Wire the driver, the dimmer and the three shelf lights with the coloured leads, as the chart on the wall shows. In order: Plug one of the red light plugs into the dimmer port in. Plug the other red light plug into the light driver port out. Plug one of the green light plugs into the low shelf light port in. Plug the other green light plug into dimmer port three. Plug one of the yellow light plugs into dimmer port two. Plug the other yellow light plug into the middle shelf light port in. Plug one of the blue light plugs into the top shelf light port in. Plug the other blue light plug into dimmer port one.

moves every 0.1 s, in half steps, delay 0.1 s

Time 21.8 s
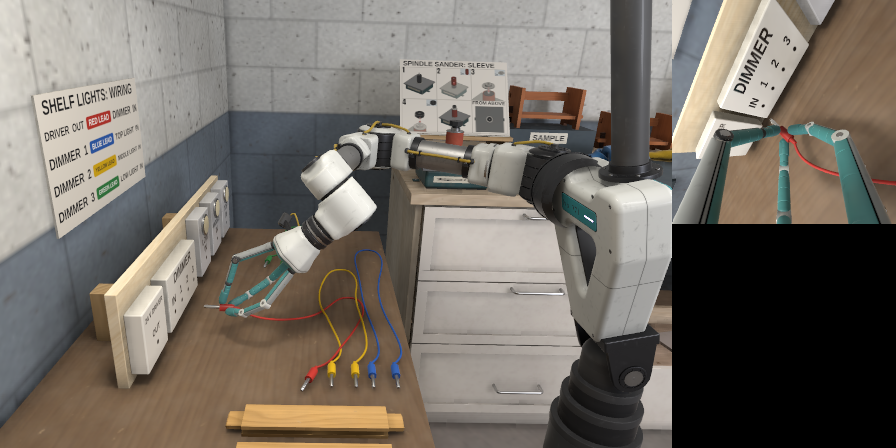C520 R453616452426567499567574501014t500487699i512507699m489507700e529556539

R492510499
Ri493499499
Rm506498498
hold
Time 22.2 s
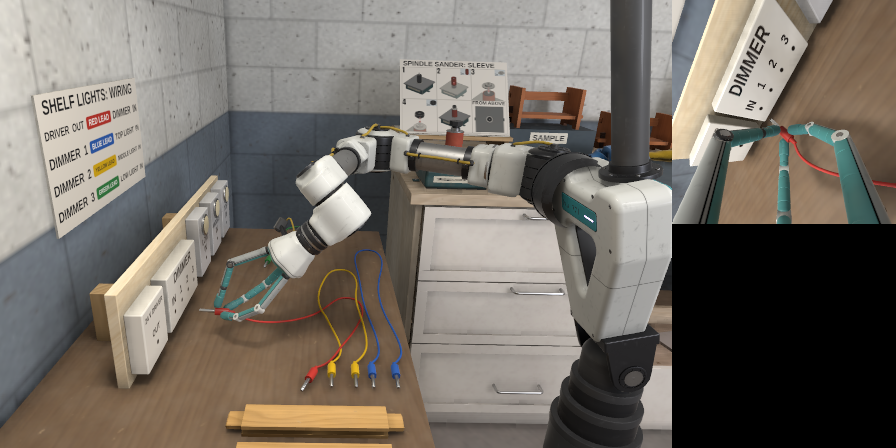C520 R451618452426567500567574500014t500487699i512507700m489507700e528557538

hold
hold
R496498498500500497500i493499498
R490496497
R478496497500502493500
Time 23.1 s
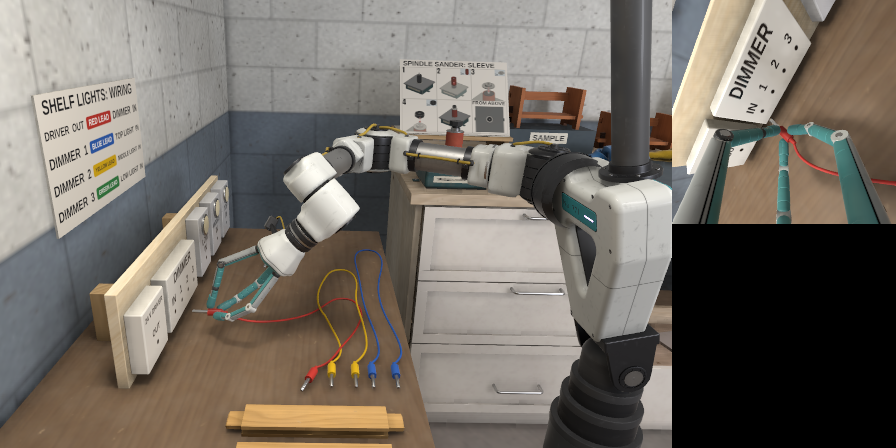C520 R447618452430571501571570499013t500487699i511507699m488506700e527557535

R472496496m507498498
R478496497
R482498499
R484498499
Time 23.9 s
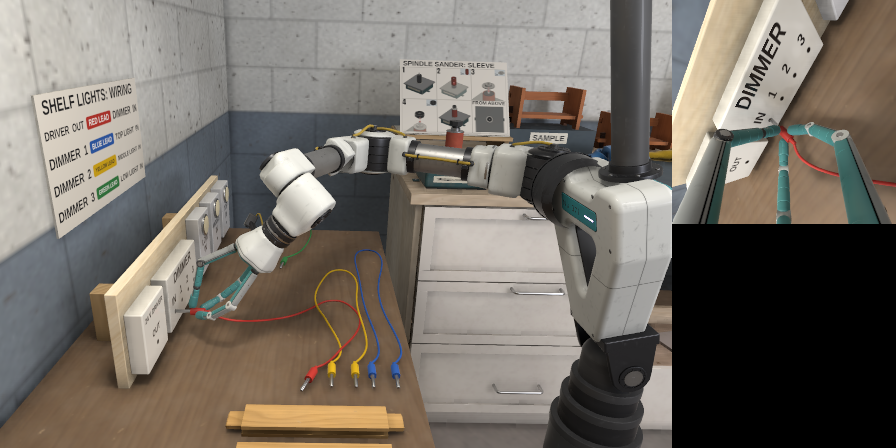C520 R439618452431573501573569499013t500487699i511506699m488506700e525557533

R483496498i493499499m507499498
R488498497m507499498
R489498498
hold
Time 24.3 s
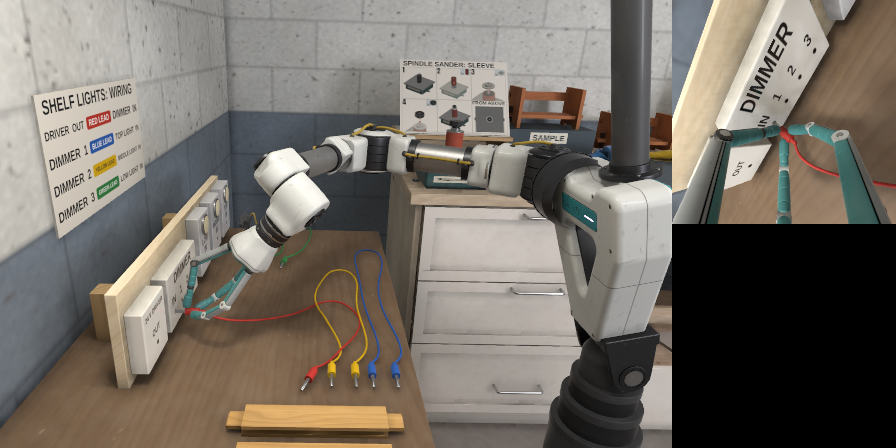C520 R437617452431573501573569499014t500487699i512508700m489507699e525556532

hold
hold
Ri493496497
Rm506497499
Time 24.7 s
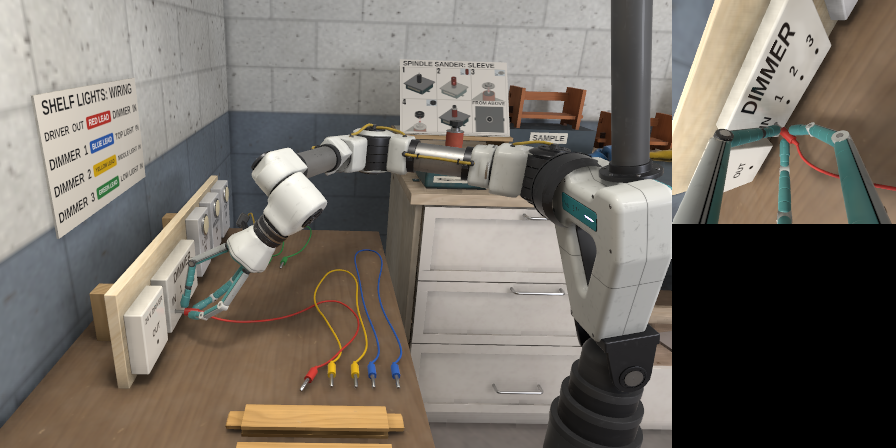C520 R436617452431573501573569499014t500487699i512508700m489508699e525556532

Ri492495497
Rm506496499
hold
Rt500497500i495497498m504498499
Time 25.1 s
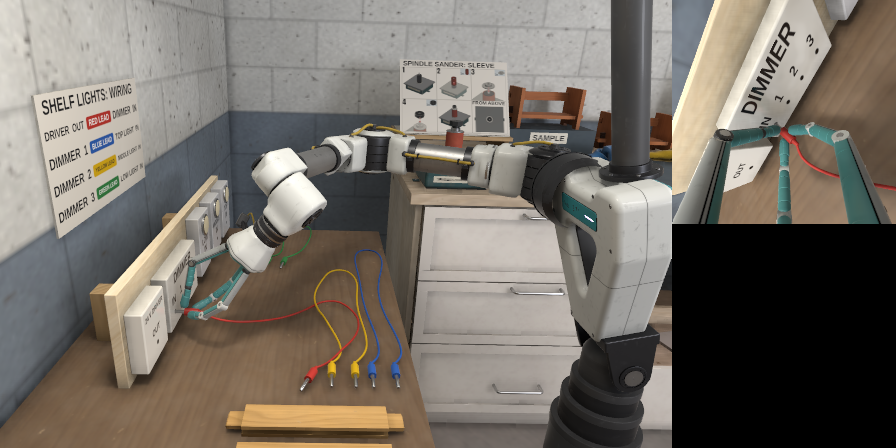C520 R436617452431573501573569499013t500487699i511507700m489507700e525556532

Rt500495500i498499498m501500499
Ri499499498m500501498
hold
Ri500500499m500501499
Rm499501500
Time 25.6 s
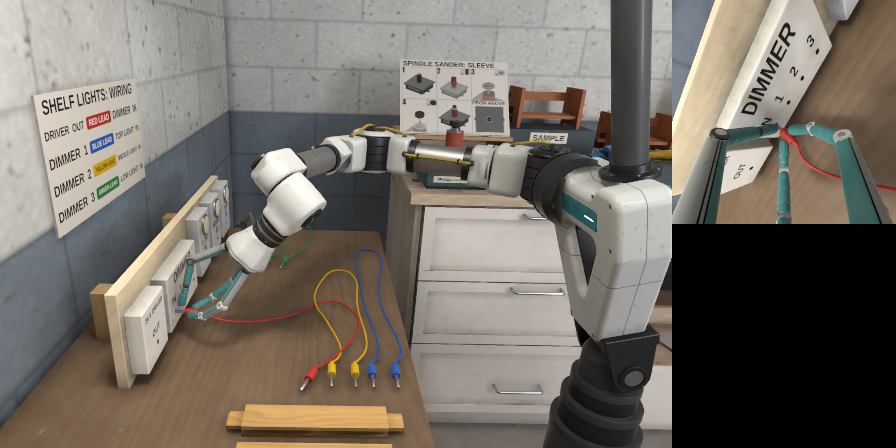C520 R436617452431573501573569499018t500482699i512507698m487508698e525556532

Ri501500500
R506500498501500504500i501501500m498501501
R512502499501500512500i502501501m498501501
R522506499501498522500i502501501
R529510498501498532500i502501501
R534512499500498537500
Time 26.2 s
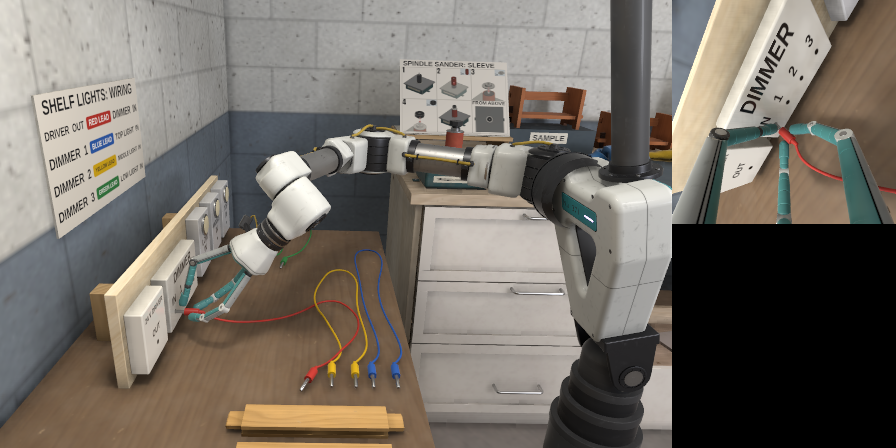C520 R437618452428570501570572499021t500482699i514508699m485509699e525557533

R536514498500498540500
R532510499499498536500
R525508496499496528500
R516502498499498518500
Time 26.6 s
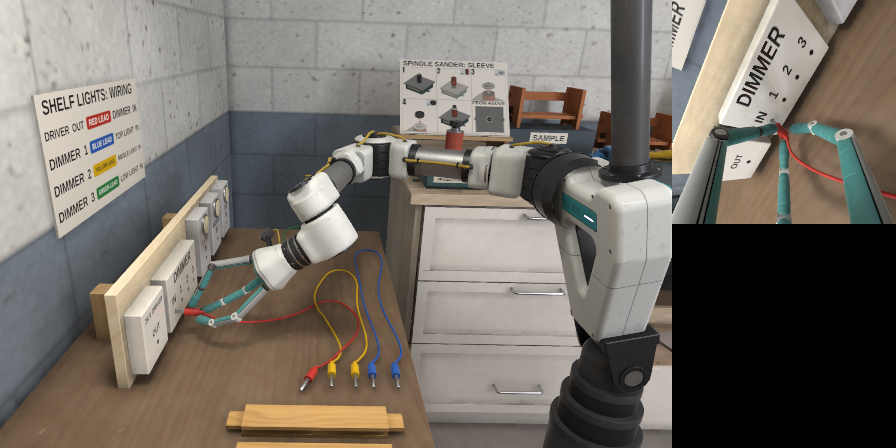C520 R441619452415553500553585500022t500482699i515509699m485509699e527562537

hold
hold
hold
R503498498501500502500
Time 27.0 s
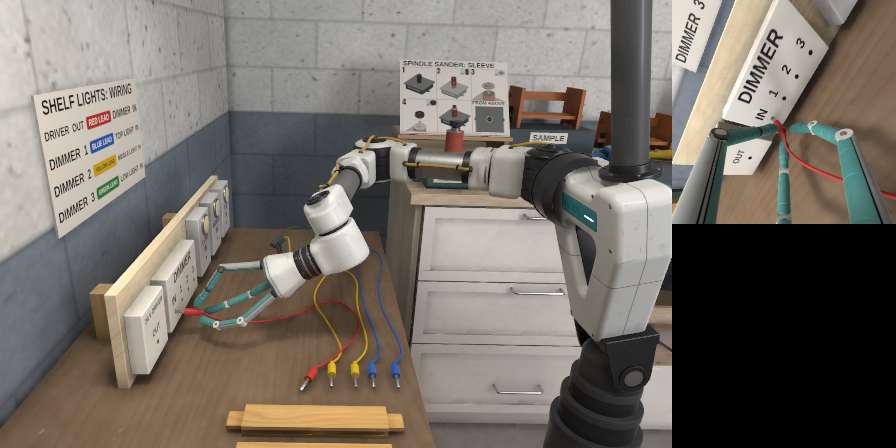C520 R442619452412548499548588500022t500482699i515509699m485509699e528563537

hold
hold
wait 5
R499496498
hold
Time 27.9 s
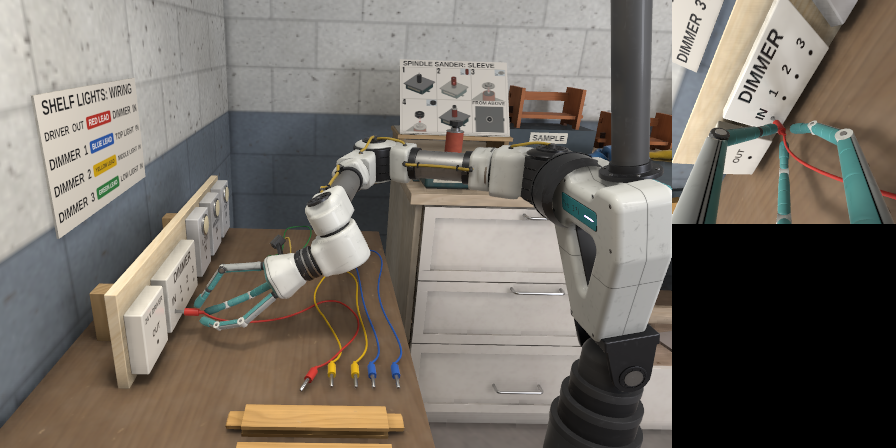C520 R442620452412547499547588501022t500482699i515509699m485509699e528564537

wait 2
R503498498
hold
Rt500505500i497498500m504498500
hold
Rt500505500i497498500m504497500
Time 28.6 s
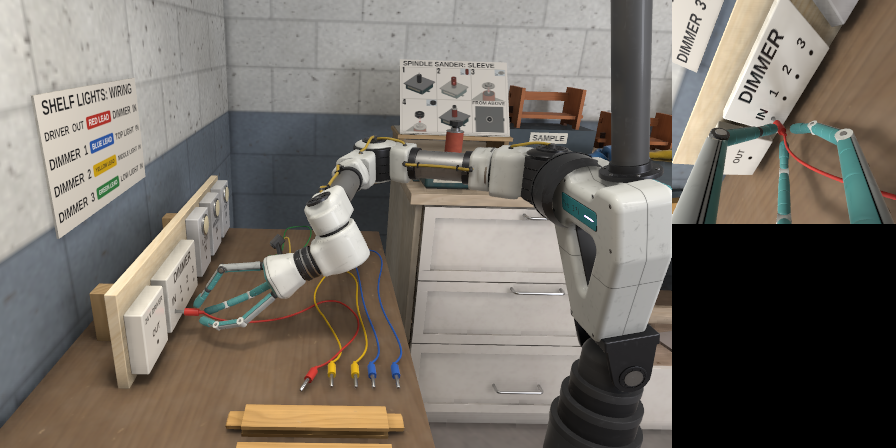C520 R442619452412547499547588500018t500485699i514508699m487508699e528564537

Rt500505500i497498500m504497500
Rt500501500i497498500
Ri497498501m504497500
Rt500499500i497498501m505497500
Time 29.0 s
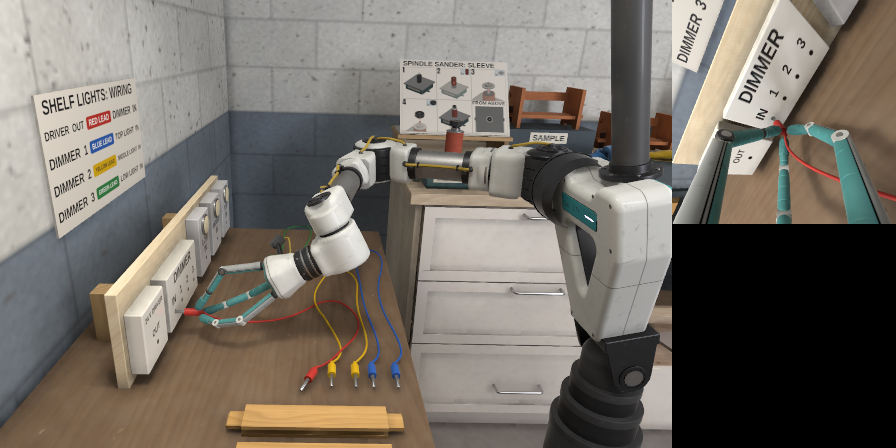C520 R442619452412547499547588500011t500488700i510506699m490506700e528564537

Ri496498500
Ri494497500m506497500
Ri499500499m506497499
R499496498m507496499
R494494499m508496499
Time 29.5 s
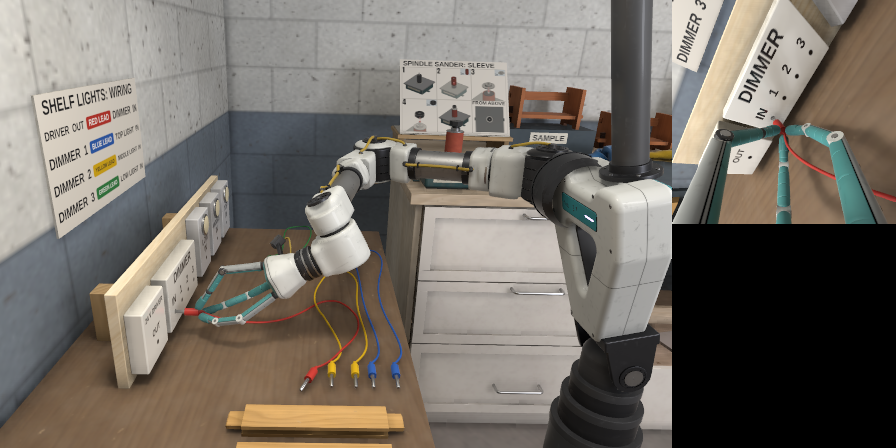C520 R442619452412547499547588501008t500487700i509504700m493504701e528564537

R490492500
R484490499t500504499i494498499m507496497e499492498
R479492498t500509497i489494496m511493494e498492497
R476492498t500510497i487492495m513492493
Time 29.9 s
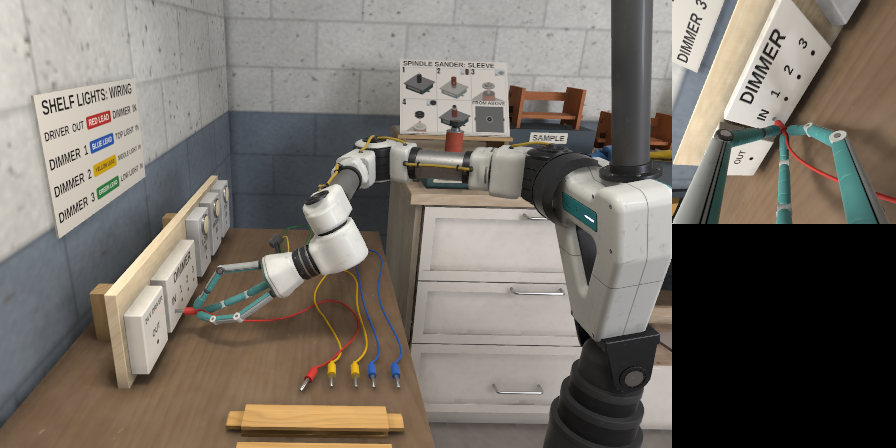C520 R441619452412547499547588501007t500488700i510506700m496504701e527563537

R473496500
R474496502
R472496503
R470496503
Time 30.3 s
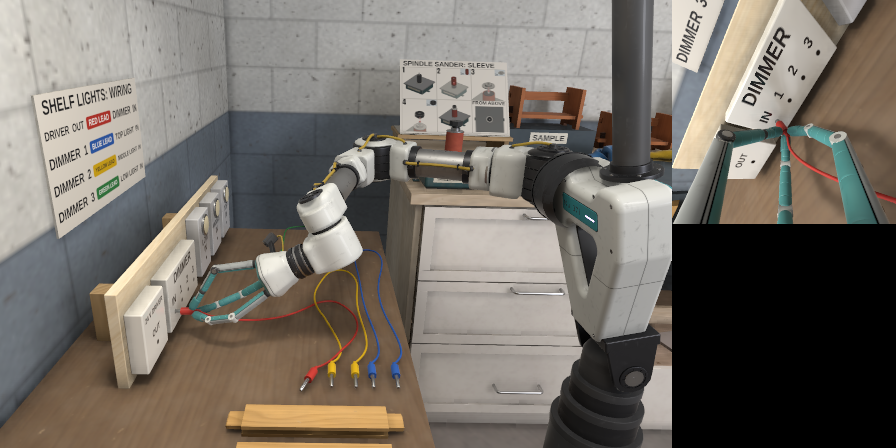C520 R439618452412548499548588501006t500492698i509508700m496506700e527562536

R470496503
hold
R487496502
R497498502
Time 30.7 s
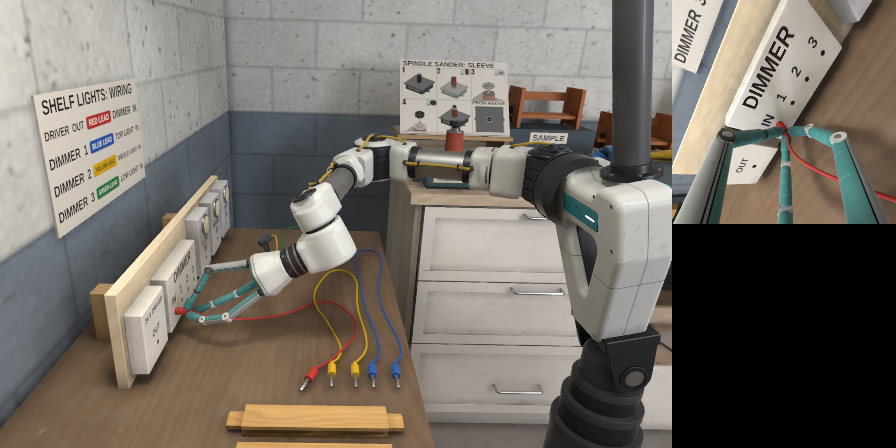C520 R436618452412548499548588501006t500492698i509508700m496506700e527562535

R501498502
R504498502
R506496501
hold
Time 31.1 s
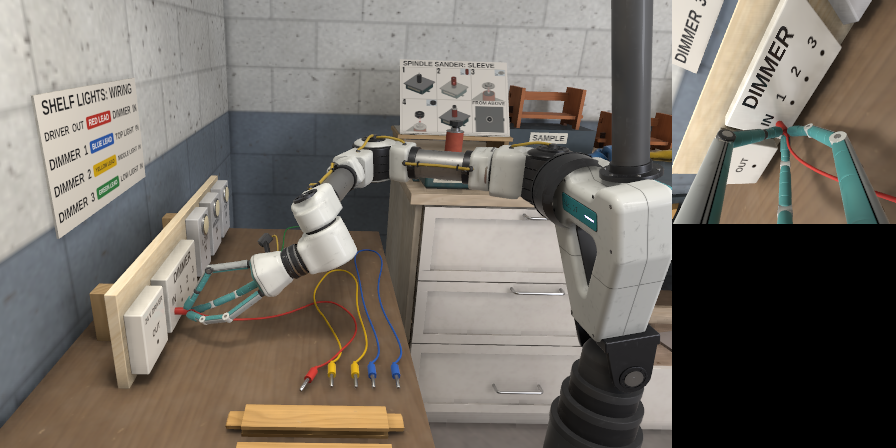C520 R436619452412547499547588501005t500491699i509507700m496505700e527563536

R504496502
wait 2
Rt500505498i490492496m511492495
Rt500499499i497497497m502497497
Rt500493500i505501499m492503499
Rt500491501i508503500m489505499
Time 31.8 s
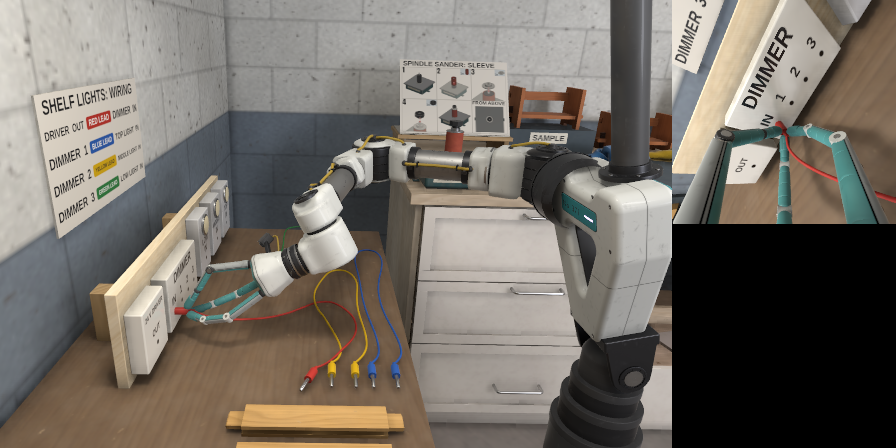C520 R437619452412547499547588501007t500489699i508507699m494505700e527563536

Rt500492501i509504500m489506499
Ri505503500m494503500
Rt500499500i502501500
hold
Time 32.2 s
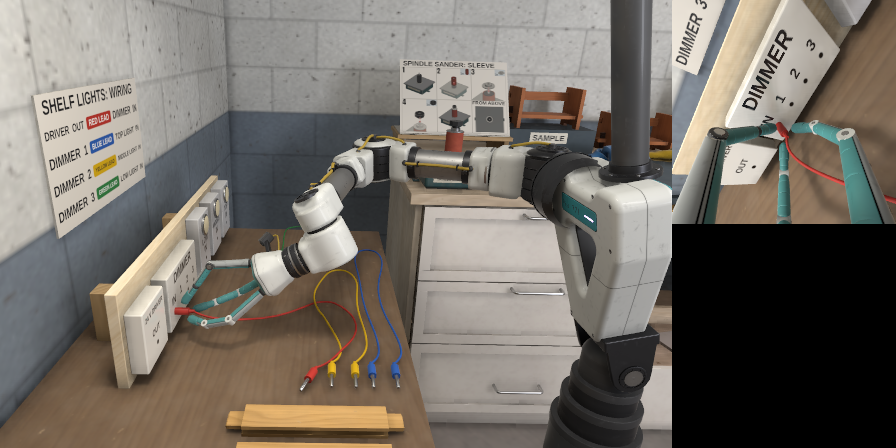C520 R437618452412547499547588500027t500480699i517510699m483510699e527563536

R506492498499500498500
R510484497499500496500m501500500
R520468497500498490500
R533454498501496484500e508460514
R548446497503488478500
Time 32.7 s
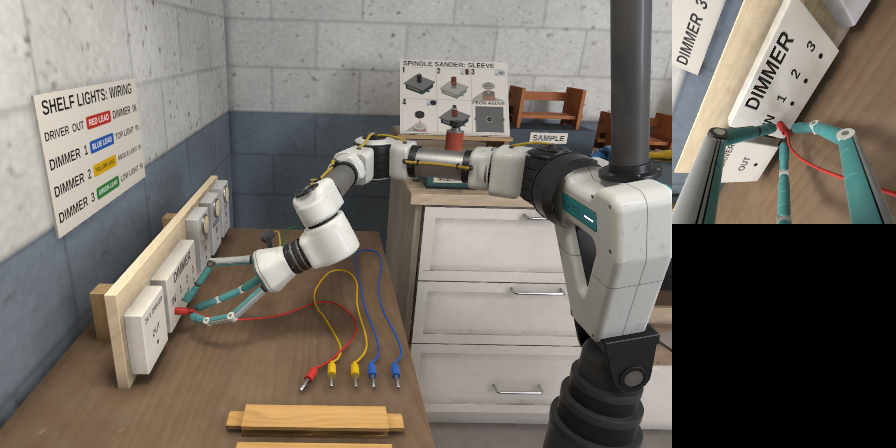C520 R438616452413550499550587500027t500480699i517510699m483510699e527562537

R556446495504478475500
R561456491504466472500
R560468490504460475500
R556478488503454478500
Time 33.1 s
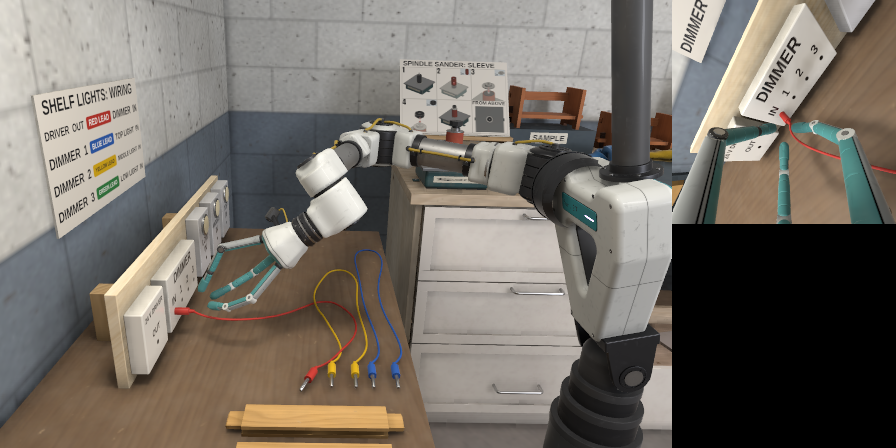C520 R447610451421561490560580508027t500480699i517510699m484510699e530554541

R553486488504452479500
R549492486506452481500
R549494486505452484500
R548496484505452486500
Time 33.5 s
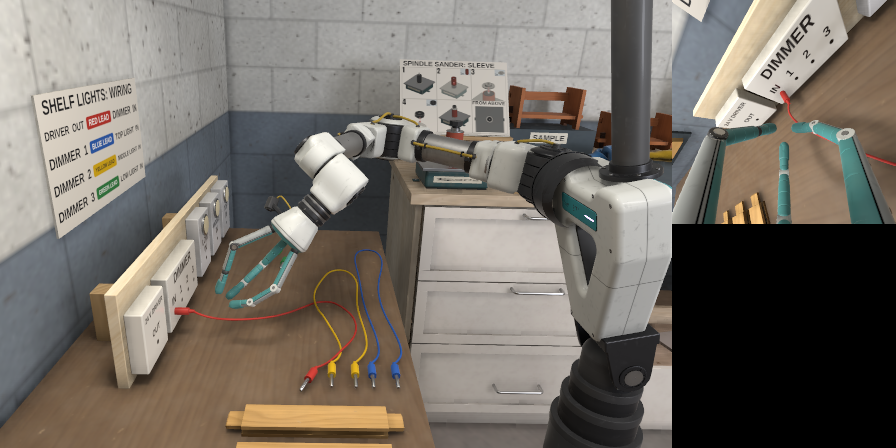C520 R457609448434570472564571528027t500480699i517510699m484510699e537552550

R548496484504450489500e528504534
R548498484504450492500
R550498483505448494500
R551500484503448498500
